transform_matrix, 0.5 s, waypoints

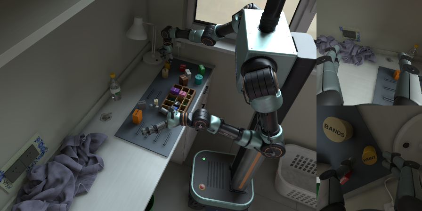R 520 -531 83, 0 0 -100, 71 -70 0, 59, tips 0 -39 146, 12 38 147, -12 38 147. L 482 247 354, 98 0 -19, 0 -100 0, 126, tips 0 75 145, 12 -74 147, -12 -74 147. Base. Camera 302 916 1210, 13 -66 -74, -98 -18 -1
right matrix: 0.702 0.712 0.004 0.520 0.712 -0.702 -0.002 -0.531 0.001 0.004 -1.000 0.083; gripper: 0.059; thumb: 0.000 -0.039 0.146; index: 0.012 0.038 0.147; middle: -0.012 0.038 0.147
left matrix: 0.192 -0.003 0.981 0.482 0.001 -1.000 -0.003 0.247 0.981 0.002 -0.192 0.354; gripper: 0.126; thumb: 0.000 0.075 0.145; index: 0.012 -0.074 0.147; middle: -0.012 -0.074 0.147
base: 0.000 0.000 0.000

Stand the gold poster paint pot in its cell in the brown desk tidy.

right matrix: 0.702 0.712 -0.004 0.516 0.712 -0.702 0.003 -0.534 0.000 -0.005 -1.000 0.055; gripper: 0.041; thumb: 0.000 -0.029 0.146; index: 0.012 0.028 0.147; middle: -0.012 0.028 0.147
left matrix: 0.191 -0.003 0.982 0.482 0.002 -1.000 -0.003 0.246 0.982 0.003 -0.191 0.354
